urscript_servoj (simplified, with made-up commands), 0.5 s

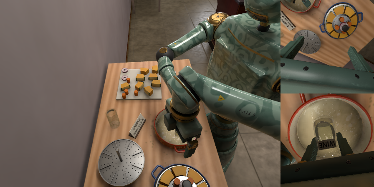R joints 79 0 -96 88 -137 105 -17, 376 63 87, -1 -5 -100, 96 -30 0, 46. L joints 128 39 -108 85 155 -119 83, 496 243 393, 0 0 -100, 0 100 0, 110. Torso joints 398. Base. Camera 648 454 867, -15 -65 -75, -95 30 -7
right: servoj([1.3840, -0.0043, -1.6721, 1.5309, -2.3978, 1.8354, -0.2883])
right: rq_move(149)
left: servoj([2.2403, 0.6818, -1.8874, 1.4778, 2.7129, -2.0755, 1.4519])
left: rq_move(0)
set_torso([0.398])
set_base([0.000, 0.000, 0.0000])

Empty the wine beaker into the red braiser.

right: servoj([1.1968, 0.2143, -1.5878, 1.7693, -2.5628, 1.5168, -0.1398])
right: rq_move(166)
set_base([0.000, 0.000, 0.0004])
